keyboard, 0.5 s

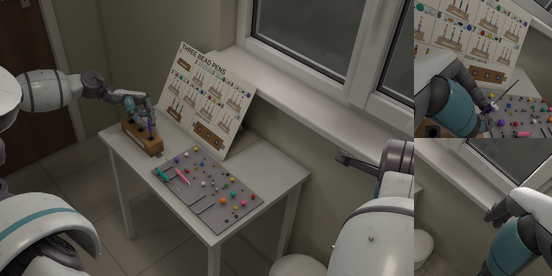R 346 648 507, 0 100 0, 64 0 77, 119, tips 21 -14 152, 30 130 154, 6 130 155. L -208 979 1166, 50 50 -71, -78 -9 -62, 1, tips 22 -41 153, 24 -69 155, 9 -55 79. Base. Camera 1823, 0 67 74, 100 0 0

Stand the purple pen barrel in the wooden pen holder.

L> a2 f12 j1 x1
